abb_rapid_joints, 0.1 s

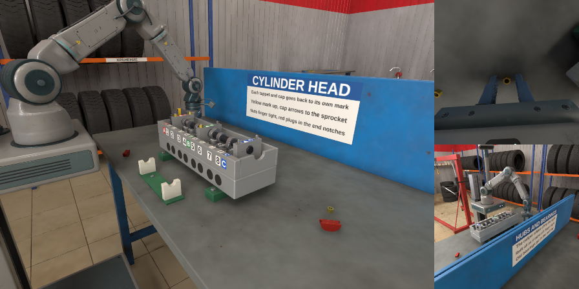R joints -17 51 -11 95 16 35 43, 603 90 815, 1 0 -100, -71 -70 -1, 32. Torso joints 544. Base. Camera 78 -841 1156, 54 77 -34, 82 -57 -1
MoveAbsJ [-17.3,51.5,-11.4,94.5,15.8,35.1,42.7], vmax, fine, tool0;
g_MoveTo 31.6;
Set_torso [543.8];
Set_base [0.0,0.0,0.0];

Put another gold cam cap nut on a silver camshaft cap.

MoveAbsJ [-17.3,51.5,-11.4,94.6,15.8,35.1,42.6], vmax, fine, tool0;
g_MoveTo 0.0;
Set_base [-0.1,0.0,0.0];
